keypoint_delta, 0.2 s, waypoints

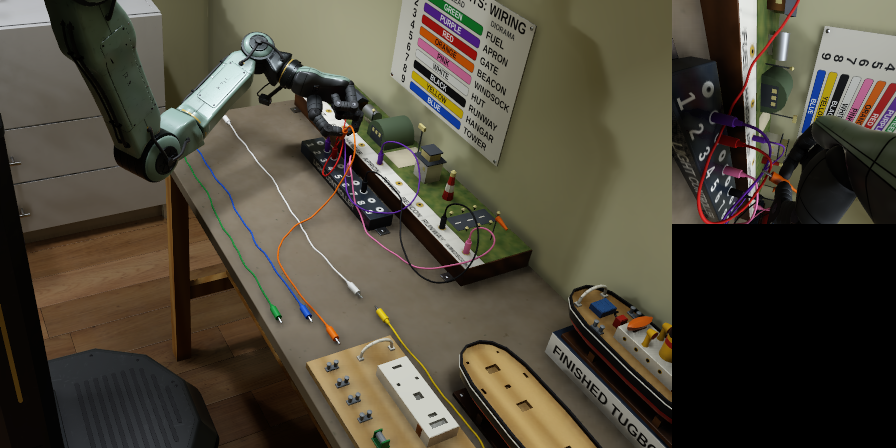R 109 794 1362, 44 45 -78, 89 -8 45, 0, tips 22 40 128, 25 63 131, 8 53 76, -13 51 68. Base. Camera 916, 6 60 79, 99 -10 0

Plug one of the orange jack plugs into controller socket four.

R505536499504495498503494499t502518491i503482487m500500500r500500500 B500500500
